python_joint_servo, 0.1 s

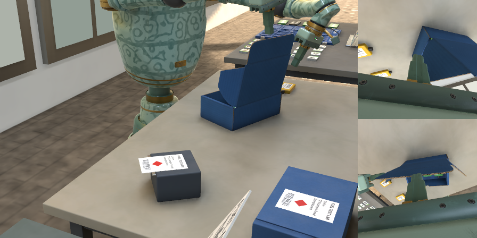R joints 100 -4 -55 38 122 -134 89, 607 -15 337, 0 21 -98, 1 -98 -21, 0. L joints 82 30 -65 61 139 -129 80, 558 207 182, -26 -30 -92, 9 -95 29, 0. Torso joints 329. Base. Camera 1435 -1025 589, -72 57 -40, 62 78 0
right.servo_j([1.750, -0.062, -0.962, 0.661, 2.138, -2.336, 1.551])
right.gripper.move(0.000)
left.servo_j([1.428, 0.523, -1.135, 1.066, 2.432, -2.246, 1.393])
left.gripper.move(0.000)
torso.move(0.329)
base.move(0.000, 0.000, 0.000)

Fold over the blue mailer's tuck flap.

right.servo_j([1.742, -0.056, -0.963, 0.676, 2.136, -2.332, 1.555])
